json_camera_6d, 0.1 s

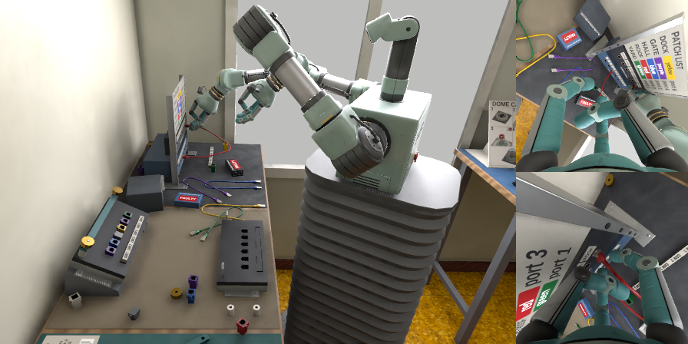R -273 -195 1437, -68 67 30, 73 56 40, 32, tips 0 29 102, 19 11 147, -19 11 147. L -67 -188 1177, -74 57 36, -67 -67 -32, 31, tips 0 -29 102, 18 -11 147, -18 -10 147. Base. Camera 697, 5 -88 -48
{"right": {"position": [-0.273, -0.195, 1.437], "rotation": [-0.103, -0.485, 0.868, 0.730, 0.557, 0.397], "gripper": 0.032, "thumb": [0.000, 0.029, 0.102], "index": [0.019, 0.011, 0.147], "middle": [-0.019, 0.011, 0.147]}, "left": {"position": [-0.067, -0.188, 1.177], "rotation": [-0.062, 0.475, -0.878, -0.666, -0.675, -0.318], "gripper": 0.031, "thumb": [0.000, -0.029, 0.102], "index": [0.018, -0.011, 0.147], "middle": [-0.018, -0.010, 0.147]}, "base": [0.000, 0.000, 0.000]}

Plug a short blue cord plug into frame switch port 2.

{"right": {"position": [-0.260, -0.208, 1.431], "rotation": [-0.103, -0.485, 0.868, 0.729, 0.557, 0.397], "gripper": 0.031, "thumb": [0.000, 0.029, 0.102], "index": [0.018, 0.011, 0.147], "middle": [-0.018, 0.011, 0.147]}, "left": {"position": [-0.068, -0.188, 1.177], "rotation": [-0.062, 0.475, -0.878, -0.666, -0.675, -0.318], "gripper": 0.034, "thumb": [0.000, 0.020, 0.133], "index": [0.027, -0.016, 0.133], "middle": [-0.028, -0.016, 0.133]}, "base": [0.000, 0.000, 0.001]}
